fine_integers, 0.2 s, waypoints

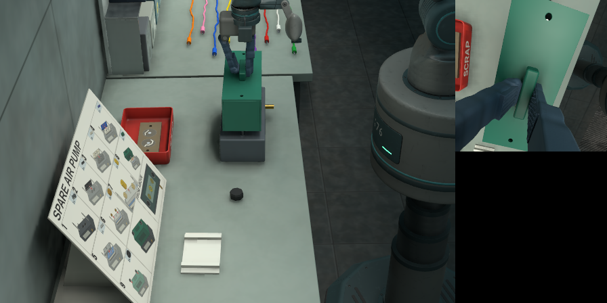R 472 -157 196, 0 0 -100, -94 34 0, 15. Camera 965 1348 1146, -22 -77 -60, -95 30 -2
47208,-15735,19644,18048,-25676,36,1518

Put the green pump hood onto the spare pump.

47205,-15629,19315,18053,-25684,44,3
